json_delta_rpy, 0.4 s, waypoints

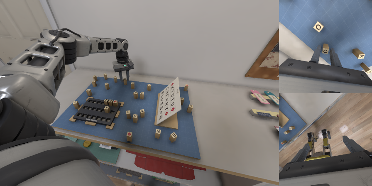R 290 -170 264, 0 0 -100, 0 -100 0, 110. L 517 479 50, 0 0 -100, -86 51 0, 30. Base. Head 37 40. Camera 108 51 430, 61 46 -65, 60 -80 0

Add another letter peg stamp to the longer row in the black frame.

{"right": {"position": {"x": -0.1, "y": 0.0, "z": 0.0}}, "left": {"position": {"x": 0.3, "y": -0.3, "z": -2.1}, "rotation": {"roll": 0.0, "pitch": 0.0, "yaw": -0.1}, "grip": 0.00}}
